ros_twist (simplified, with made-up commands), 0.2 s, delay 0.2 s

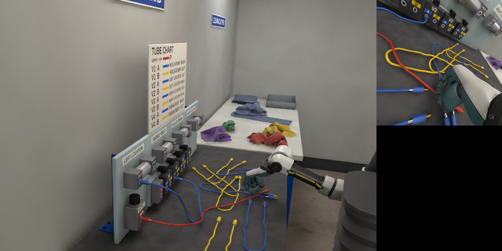R 484 -263 865, 2 6 -100, 95 -32 0, 0, tips 17 41 108, 19 52 109, 6 44 74, -10 40 66, -21 39 59. Base. Camera 189 1030 1510, 41 -87 -26, -90 -43 3

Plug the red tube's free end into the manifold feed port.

twist: {linear: {x: 0.013, y: -0.026, z: 0.003}, angular: {x: 0.00, y: 0.00, z: 0.31}}
gripper: {position: 0.000}
thumb: {thumb_x: 0.000, thumb_y: 0.000, thumb_z: 0.000}
index: {index_x: 0.000, index_y: 0.000, index_z: 0.000}
middle: {middle_x: 0.000, middle_y: 0.000, middle_z: -0.005}
ring: {ring_x: 0.000, ring_y: -0.002, ring_z: -0.011}
little: {little_x: -0.001, little_y: 0.000, little_z: -0.006}
cmd_vel: {linear: {x: 0.000, y: 0.000}, angular: {z: 0.00}}
